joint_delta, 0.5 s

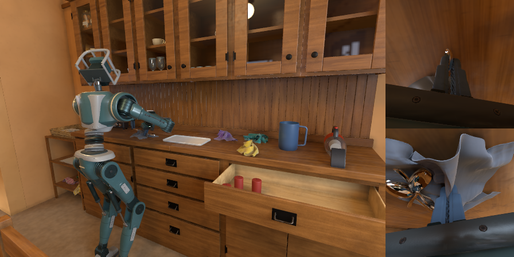R joints 58 23 -71 100 -112 67 169, 443 56 208, 10 55 -83, -99 17 -1, 2. L joints 83 51 -88 92 87 -87 -65, 495 267 239, -1 -3 -100, 96 -28 -1, 6. Torso joints 436. Base. Camera -770 -1289 599, 80 56 -20, 57 -82 -3

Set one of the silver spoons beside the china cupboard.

R500500500500500500500498 L499506502491500500484494 B500500500
